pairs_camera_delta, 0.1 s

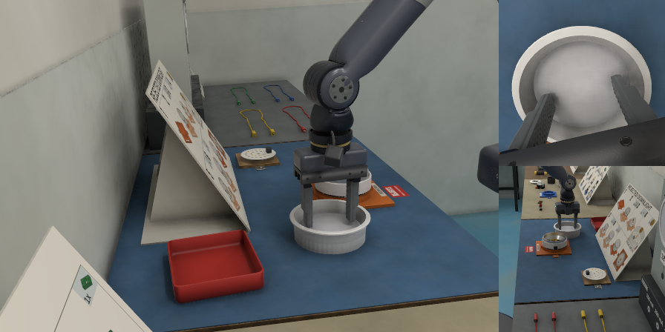R 136 85 824, 5 94 34, -98 11 -17, 65. Base. Camera 1225, -5 -94 -34

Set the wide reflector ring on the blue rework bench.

position x=+0 y=-25 z=-3 rotation rx=+0.1 ry=+6.3 rz=+1.8 | base forward=+0 left=+0 turn_left=+0.0
